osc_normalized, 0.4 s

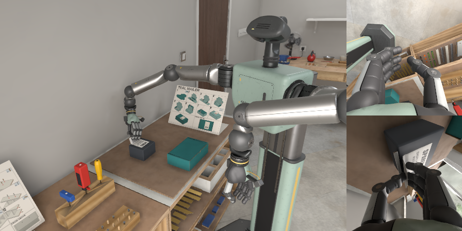R 511 -566 929, 18 57 -80, -43 78 46, 0, tips 0 -3 141, 23 12 146, 0 9 143, -23 11 147. L 425 231 1034, -1 1 -100, 100 -3 -1, 11, tips 0 15 145, 23 -14 147, 0 -14 147, -23 -14 147. Base. Camera 935 725 1654, -44 -80 -40, -87 49 -3

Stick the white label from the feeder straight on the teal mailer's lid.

[-0.003, 0.008, 0.041, 0.000, 0.000, 0.000, 1.00, 0.000, 0.000, 0.000, 0.000, 0.000, 0.000, 0.000, 0.000, 0.000, 0.000, 0.000, 0.000, 0.000, 0.000, 0.000, 0.000, 0.000, 0.000, 0.81, 0.000, 0.000, 0.000, 0.000, 0.000, 0.000, 0.000, 0.000, 0.000, 0.000, 0.000, 0.000, 0.000, 0.000, 0.000]
